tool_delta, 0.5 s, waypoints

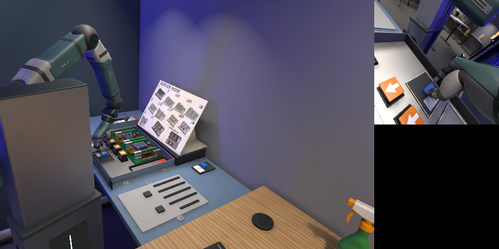R -350 646 1080, 11 99 -6, -55 1 -83, 12, tips 16 27 124, 16 66 125, 7 43 74. Base. Camera 1548, 4 40 92, 100 -9 0

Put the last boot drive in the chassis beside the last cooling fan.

R500500500500500500495t500503500i500496500m499500500 B500500500
